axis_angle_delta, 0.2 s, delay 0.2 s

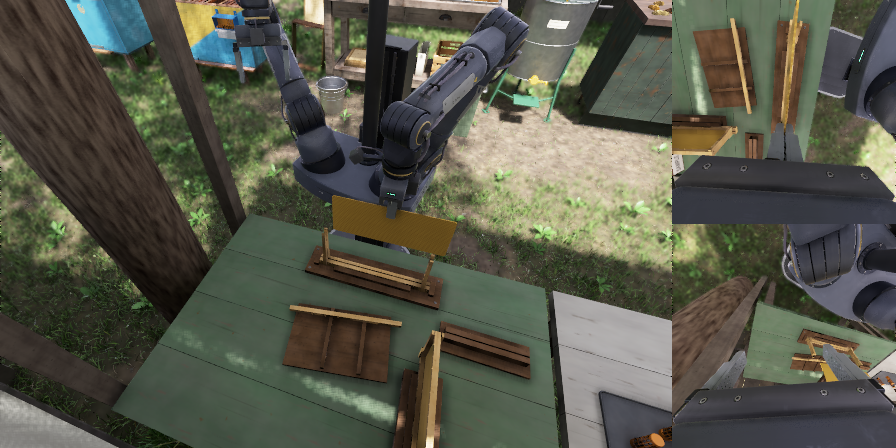R 205 -217 449, 24 17 -96, -57 82 0, 110. L 364 246 301, 0 0 -100, -98 -20 0, 1. Base. Camera 868 404 845, -56 -35 -75, -51 86 -2

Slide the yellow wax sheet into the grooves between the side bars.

right position: 0.0 0.0 0.0
left position: -0.6 -3.0 -1.7; rotation: -0.90 0.44 -0.06 0.2; gripper: 0.1
base: 0.0 0.0 0.0
